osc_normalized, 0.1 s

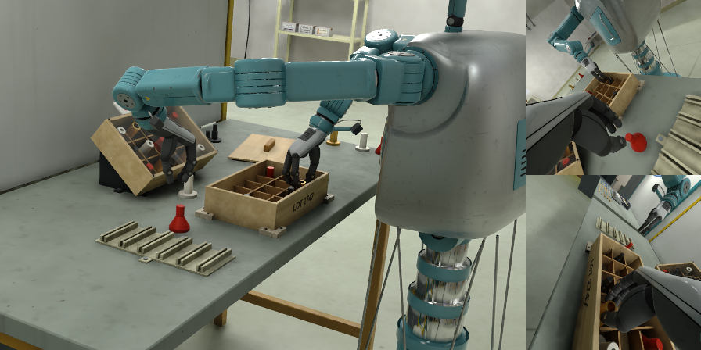R 354 111 65, -2 -4 -100, 34 94 -4, 16, tips 15 31 124, 24 61 125, 6 63 125. L 439 470 133, 0 0 -100, 17 99 0, 15, tips 15 -31 125, 23 -62 125, 7 -62 125. Base. Camera -604 1565 628, 57 -76 -30, -78 -61 8

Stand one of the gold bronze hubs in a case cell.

[0.000, 0.001, -0.004, 0.000, 0.000, 0.000, 0.95, -0.006, -0.038, 0.009, 0.003, 0.022, 0.006, 0.000, 0.019, 0.006, 0.000, 0.000, 0.000, 0.000, 0.000, 0.000, 0.67, 0.000, 0.000, 0.000, 0.000, 0.000, 0.000, 0.000, 0.000, 0.000, 0.000, 0.000, 0.000]
